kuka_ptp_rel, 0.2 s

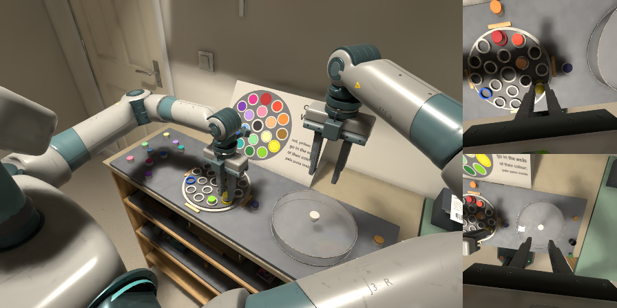R joints 121 46 -98 102 -67 99 -124, 560 -270 247, 0 0 -100, 0 -100 0, 44. L joints 89 16 -82 109 92 -97 93, 508 -9 64, 0 0 -100, 0 -100 0, 25. Torso joints 618. Base. Camera 54 -364 664, 64 47 -61, 58 -81 -1

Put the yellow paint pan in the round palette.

L: PTP_REL {A1 -0.52, A2 0.12, A3 -0.36, A4 0.13, A5 -0.64, A6 0.32, A7 -0.06}
L: GRIP(0.0)
